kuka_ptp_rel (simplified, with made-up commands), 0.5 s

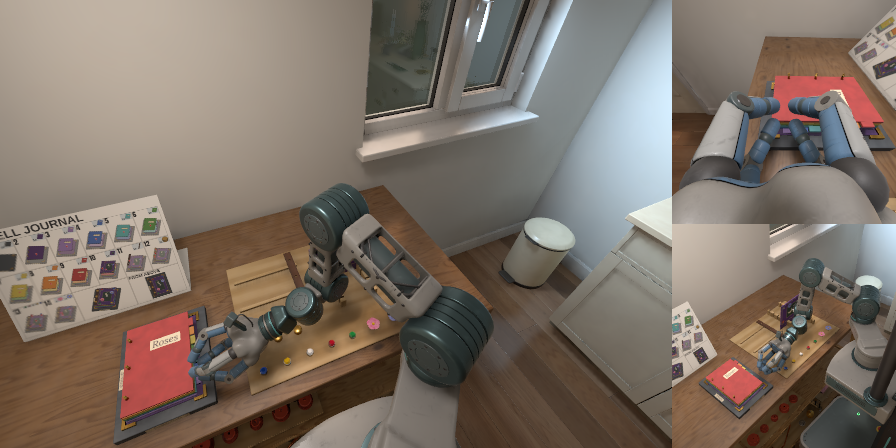R joints 42 -69 60 123 -70 -24 50, 380 322 104, -5 94 -33, 73 -19 -65, 25, tips 0 -21 158, 21 0 157, 0 23 158, -21 0 158. Torso joints 577. Base. Camera 19 135 794, 69 -24 -69, -33 -94 0

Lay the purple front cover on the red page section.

PTP_REL {A1 -1.08, A2 6.46, A3 -27.78, A4 3.83, A5 15.69, A6 27.39, A7 9.39}
GRIP(18.5)
SET_thumb({thumb_x 0.0, thumb_y 0.8, thumb_z 0.0})
SET_index({index_x -0.4, index_y 0.0, index_z 0.0})
SET_middle({middle_x 0.0, middle_y -2.2, middle_z 0.0})
SET_ring({ring_x 0.3, ring_y 0.0, ring_z 0.0})
